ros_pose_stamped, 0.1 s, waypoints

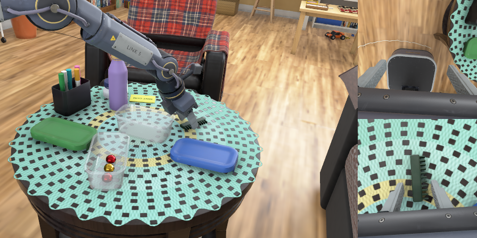R 643 -609 23, 41 -27 -87, -54 -84 0, 48. L 445 -26 280, 0 0 -100, 0 -100 0, 110. Camera -182 -844 522, 82 26 -50, 34 -94 7
right_pose: {position: {x: 0.6432, y: -0.6088, z: 0.0234}, orientation: {x: 0.929, y: -0.271, z: 0.244, w: 0.072}}
right_gripper: {position: 0.0484}
left_pose: {position: {x: 0.4448, y: -0.0256, z: 0.2799}, orientation: {x: -1.000, y: 0.000, z: 0.001, w: 0.001}}
left_gripper: {position: 0.1100}

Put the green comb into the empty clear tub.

right_pose: {position: {x: 0.6436, y: -0.6082, z: 0.0207}, orientation: {x: 0.928, y: -0.270, z: 0.245, w: 0.072}}
left_pose: {position: {x: 0.4448, y: -0.0256, z: 0.2797}, orientation: {x: -1.000, y: 0.000, z: 0.000, w: 0.001}}
